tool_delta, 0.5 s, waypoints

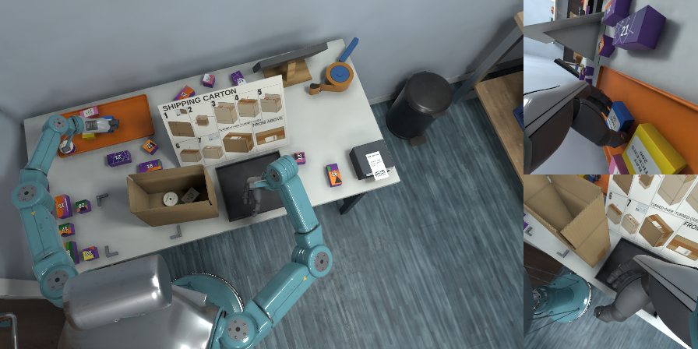R -47 1243 278, -22 69 -69, -37 59 72, 53, tips 15 13 124, 21 81 125, 4 81 125. L -610 1404 640, -3 86 50, -100 0 -5, 47, tips 15 -13 125, 21 -78 126, 4 -71 126. Base. Camera 2226, -1 96 30, 100 1 0

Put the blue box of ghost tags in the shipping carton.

R500500500t500500500i500500500m500500500 L492500486500500500496t500500499i500508499m500501499 B500500500
